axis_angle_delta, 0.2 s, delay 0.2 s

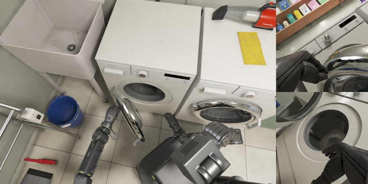R 316 -201 323, 52 -16 -84, 84 -11 54, 81, tips 13 -10 103, 18 89 104, 3 90 105, -10 89 102, -24 87 86. L 515 68 606, 31 -68 -66, -40 54 -74, 0, tips 12 -35 105, 18 -42 106, 3 -41 105, -10 -42 102, -23 -44 92. Camera 170 156 1579, 35 -23 -91, -61 -79 -3

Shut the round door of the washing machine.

right position: -5.0 -1.9 -4.2; rotation: -0.41 0.88 0.24 7.9; thumb: 0.0 0.0 0.0; index: 0.0 0.0 0.0; middle: 0.0 0.0 0.0; ring: 0.0 0.0 0.0; little: 0.0 0.1 0.0
left position: -5.1 -7.8 -0.6; rotation: 0.03 -0.84 -0.55 18.9; gripper: 0.0; thumb: 0.1 -0.3 -0.1; index: 0.0 0.3 -0.1; middle: 0.0 0.1 -0.1; ring: 0.0 0.0 0.0; little: 0.0 0.0 0.0
